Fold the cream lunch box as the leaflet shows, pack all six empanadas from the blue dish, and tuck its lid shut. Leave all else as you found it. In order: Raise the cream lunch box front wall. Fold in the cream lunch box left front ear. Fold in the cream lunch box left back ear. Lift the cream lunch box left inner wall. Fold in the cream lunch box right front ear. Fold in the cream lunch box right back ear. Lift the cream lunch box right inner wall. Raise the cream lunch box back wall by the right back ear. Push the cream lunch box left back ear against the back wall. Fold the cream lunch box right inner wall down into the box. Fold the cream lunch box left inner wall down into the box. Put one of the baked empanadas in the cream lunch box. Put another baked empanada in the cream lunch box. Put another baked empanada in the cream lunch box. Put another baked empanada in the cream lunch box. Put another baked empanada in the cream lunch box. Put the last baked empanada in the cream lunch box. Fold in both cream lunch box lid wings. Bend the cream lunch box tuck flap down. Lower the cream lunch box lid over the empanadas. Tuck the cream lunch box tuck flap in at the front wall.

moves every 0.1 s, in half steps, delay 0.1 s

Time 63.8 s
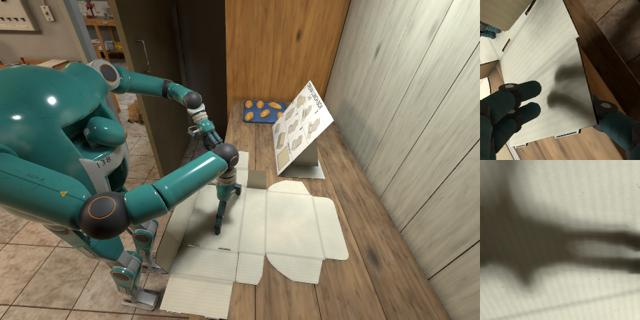C539 R492647365501600501531499595126t500412638i512584640m488584640e435589316 L477627426539578452452562562037t500528646i512474647m488474647e412598516

R499522499t500509505i500495503m500495503 L496428452496528499500
Rt500507504i500497502m500497502 L494432439497532500500
Rt500506503m500498501 L492440429499534501500t500498500
Rt500505503i500498501m500499501 L492452418500536500500
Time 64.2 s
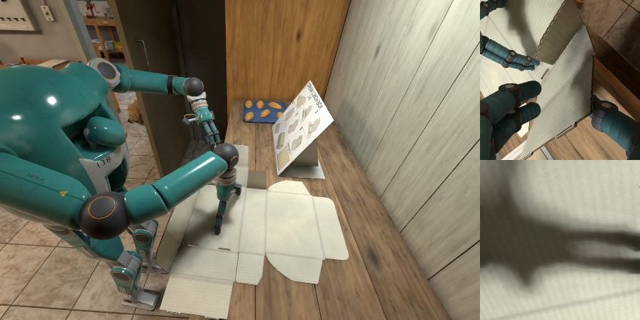C539 R492647365501600501531499595126t500412637i512585640m488584640e435589316 L474613412526578443468563571037t500528646i512474647m488474647e423593510

Rt500504502m500499500 L489464410501538501500
Rt500503502i500499500 L489478410503534503500
L490490411503530503500
Rt500506503i500497501m500498501 L491502417503526503500t500499499
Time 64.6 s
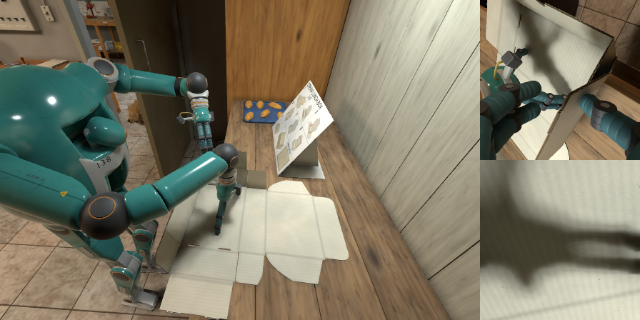C539 R492648365501600501531499595126t500411637i512585639m488584639e435589316 L471609392510579440487561578036t500527646i512474647m488474647e437592494

Rt500509505i500495503m500495503 L492512424504520501500
Rt500513507i500492504m500492504 L497514445503514500500
Rt500517508i500489505m500489505 L501508476
Ri500489505 L505494521504500501500t500497500
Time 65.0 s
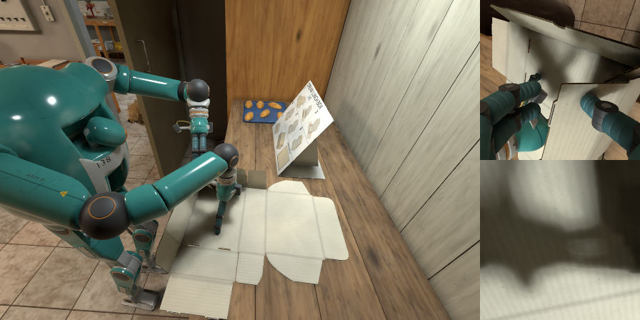C539 R492647365501600501531499595126t500413638i512584640m488584640e435589316 L469610383505581441494559581037t500528645i512474647m488474647e442592483

Rt500514507i500491505m500491505 L510478562510498501500
Rt500513506i500492504m500492504 L514468590514502502500
Rt500512506i500493504m500493504 L516466606520506502500
R499514499t500510505i500494503m500495503 L530470570530506503500
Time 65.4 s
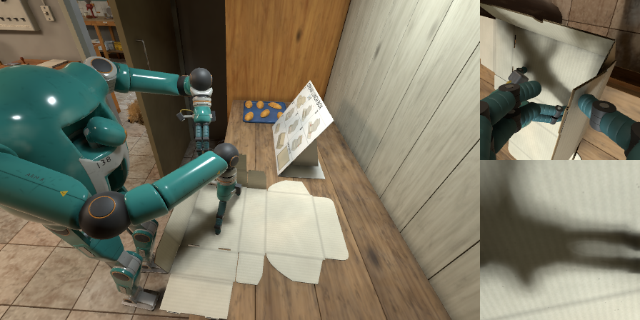C539 R492647365501600501531499595126t500413638i512584640m488583640e435589316 L472604401504587450495550587035t500526645i512474647m488474647e440584493

R499502499t500508504i500496502m500496502 L551476507543504504500t500501500
R500492497t500505503i500497501m500498501 L546484477538502503500
R498482496t500502501i500499500m500499500 L521492484521500501500
R497480500t500499500i500501500m500501500 Lt500501500
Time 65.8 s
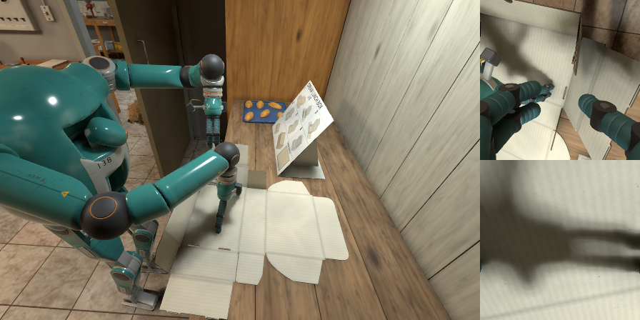C539 R492645364500600500531500595126t500418641i512581641m488582641e436588316 L480601401501596472495528596035t500526645i512474647m488474647e448574481

Rt500494497i500505498m500504498
Rt500495497m500504498
hold
hold
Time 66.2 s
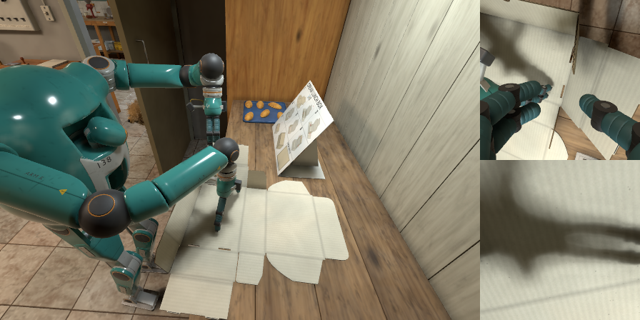C539 R492644365500600500531500595126t500413638i512586640m488585640e436587316 L479600402501596473495527596036t500527645i512474647m488474647e448573481

hold
hold
R499506501 L500504500
hold
L499504499
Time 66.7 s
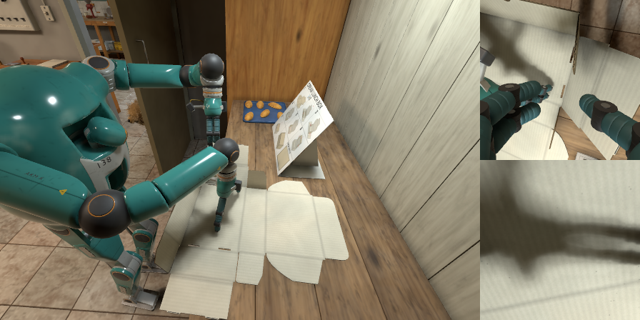C539 R492644365500600500531500595126t500413638i512586640m488586639e435588316 L479601402501596473495527596036t500527645i512474647m488474647e448573481

hold
hold
R500482500t500504503i500494504m500495503 L501500501t500505500i500495500m500496500
R499464499501498499500t500511507i500487507m500488507 L501498501t500513500i500487500m500487500
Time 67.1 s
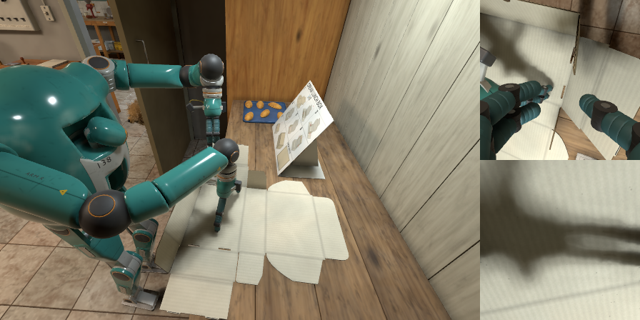C539 R491644365500600500531500595126t500413638i512586640m488585640e436587316 L479601402501596473495527596036t500527645i512474647m488474647e448574481

R495452487504494496500t500511507i500487507e498476470 L500496500t500520500i500479500m500480500
R491450472504490493500t500511505i500488504m500489505 Lt500525500i500475500m500475500
R486446454504486493500t500509502i500489502m500490502 L501500493506500500500t500523500i500473499m500473499
R480450443505486494500i500488500m500487500 L502504486513498501500t500527499i500473499m500473499
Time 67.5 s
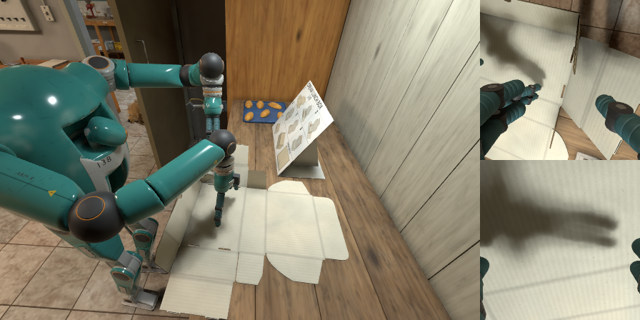C539 R490631359505600503524496597125t500428646i512569647m488571647e434582306 L479600401501597474495526596092t500555646i512446648m488446648e449573480

R475450433507488493500t500504500i500489500m500488500 L503504473516498501500t500520500i500484500m500484500
R474456429505488491500t500506500i500490500m500489500 L505508463514498502500t500514499i500489499m500489499e518478451
R473464433505488491500t500510500i500489500m500488500 L507510455514498502500e518468446
R469476440507490493500t500510500i500489500m500488500 L508510450514498500500t500501500e515472437
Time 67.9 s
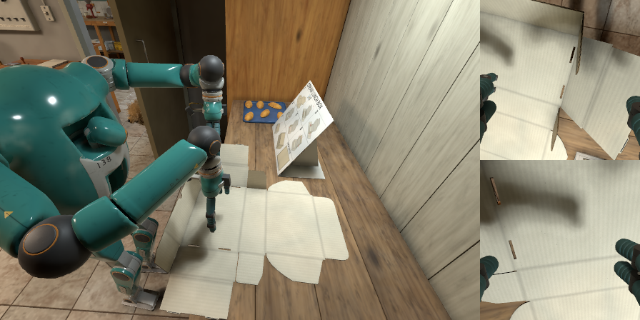C539 R485622346510599507515491598106t500434646i512557647m488557647e426580289 L480601395500599484493516598126t500575645i512428647m488428647e453567469

R459482445507492490500t500509500i500489500m500489500 L507510449514498500500
R450488448508496488500t500508500i500489500m500488500 L508514450516498501500i500499500m500499500
R441490449508498488500t500508500i500489500m500488500 L509516453514500502500
R432490450508498488500t500509500i500489500m500488500 L507514457513500501500e504482438
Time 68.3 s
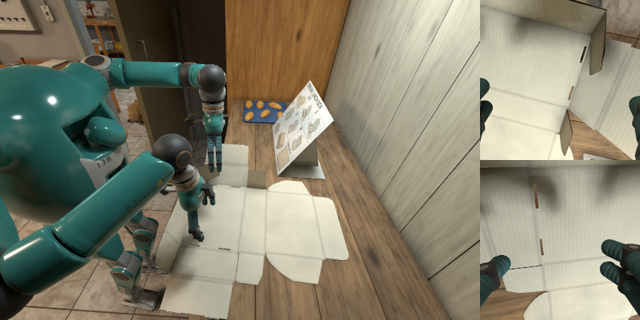C539 R475618334518597514509484598080t500446646i512543647m488543647e411580273 L482604385500600496492504600126t500576646i512426646m488426646e454564453

R425492451508498488500t500510500i500488500m500488500 L507516460e500478453
R422494454510498490500t500510500i500488500m500488500 L507518463e497490462
R425494457511498488500t500509500i500487500m500488500 L509520464e497500462
R430496461510498487500t500510500i500489500m500493500 L510526463
